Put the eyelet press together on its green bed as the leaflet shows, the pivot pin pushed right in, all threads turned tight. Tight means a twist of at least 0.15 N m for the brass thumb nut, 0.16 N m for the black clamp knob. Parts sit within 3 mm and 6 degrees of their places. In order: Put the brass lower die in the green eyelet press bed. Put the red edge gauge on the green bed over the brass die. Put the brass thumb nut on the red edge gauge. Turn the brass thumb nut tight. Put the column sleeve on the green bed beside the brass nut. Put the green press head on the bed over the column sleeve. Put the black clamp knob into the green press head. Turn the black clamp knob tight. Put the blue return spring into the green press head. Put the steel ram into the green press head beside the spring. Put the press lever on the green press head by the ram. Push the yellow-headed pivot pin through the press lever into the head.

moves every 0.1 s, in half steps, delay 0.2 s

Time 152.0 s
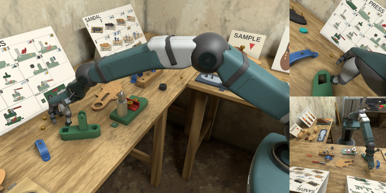C533 R433635405492598485412500547028t514517624i515577626m506544574e545554380

R508500452500494500500
R512502453500494500500
R518500453500494500500
R522500457500494500500
R522500461500494500500t501498500
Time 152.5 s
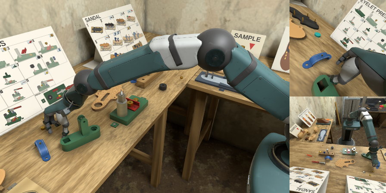C533 R435635392493598484409500542028t515517624i515577626m506544574e547550375

R520500467500496500500
R505496486
R490494501t501497500
R488496505t500499500
Rt499500500
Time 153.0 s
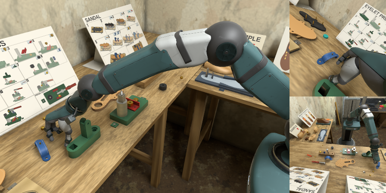C533 R438634386493598484408500539029t516516624i515577626m506544574e549547373

Rt499501500
hold
R500496502
R500476502
R502454502
R510434503500502500500
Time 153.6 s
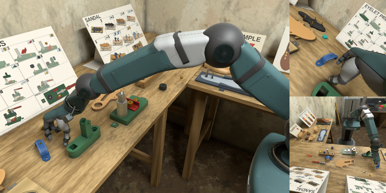C533 R437633386493598484408500539029t516516624i515577626m506544574e549546373

R524424507
R545424514498506500500
R559432519498508500500
R565450521498508500500
R563468521498508500500
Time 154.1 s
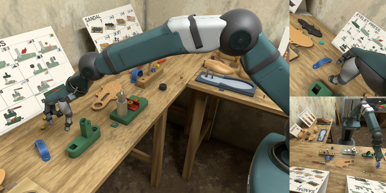C533 R444615388492598483409500542029t516516624i515577626m506544574e560535372

R555486519498508500500
R543498516
R524502509500502498500
hold
hold
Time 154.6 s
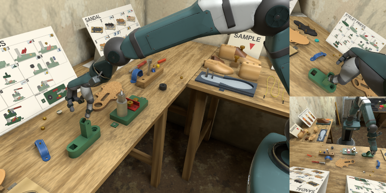C533 R459609393490598483412500548029t515516624i515577626m506544574e571527372

hold
hold
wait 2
R506522492496504502500t500505500i500495500
R509544486492508504500
R505548486t500501500i500499500
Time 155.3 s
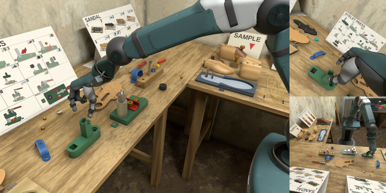C533 R459610393490598482412500548029t515516624i515577626m506544574e571527372

R498538490t500505499i500494499m500500499
R498522496t500502500i500499500m499500500
Rt500506499i501492499m500500499
Rt499500500i500501500m500500501
hold
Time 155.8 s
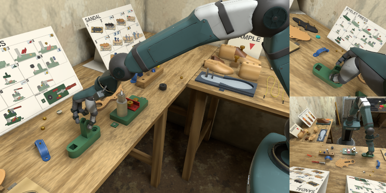C533 R459619390488597480414500551020t516522624i515571625m506544574e569528372

Rt499503500i499497500
Ri499496500
hold
Rt500503500i500496500
Rt500503500i500496500
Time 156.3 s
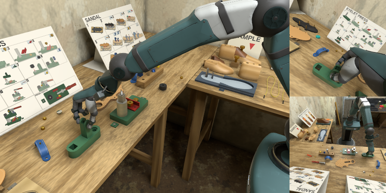C533 R460619390488597480414500551015t515526624i515567625m506544574e569528372

Ri500496500
Rt501502500i501496499
Rt501512497i502487496m500500497
Rt503521493i504479492
Rt503524492i504476491m500500497
Rt502524492i504476491m500500497
Rm500500497
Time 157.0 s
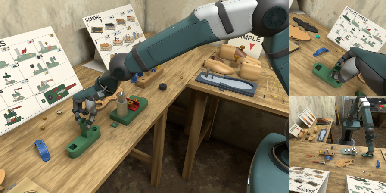C533 R460619390488597480414500551009t515529624i516563625m506544572e569528372

Rm500500497
Ri502476490m500500497
hold
R500496500t504524491m500500497
R502474500
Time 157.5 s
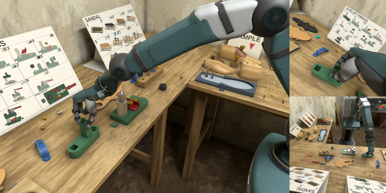C533 R459619390488597480414500551009t514529624i515563625m506544567e569528372

R502446502m500500497
R506416508502498502500
R511400515504496500500
R519392525508494498500m500501498
R530392539512492495500
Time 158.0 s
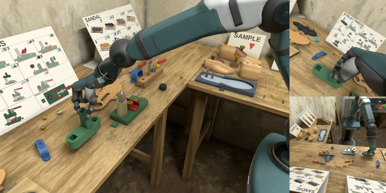C533 R461604392488598481413499550009t515529624i515563625m507544564e575525371

R543402554518488495500
R551416566522486495500
R558432575524484493500
R564450583525484489500
R567470589525484489500
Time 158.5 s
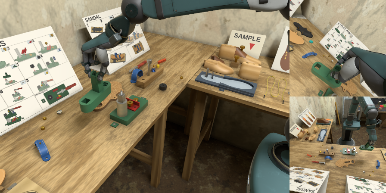C533 R473580407494600497408496539010t516529624i515563625m507545562e587519371

R569488591525484489500
R564504583521488489500
R554518573517492489500
R541528558514494493500t501524492
R530532543506500496500
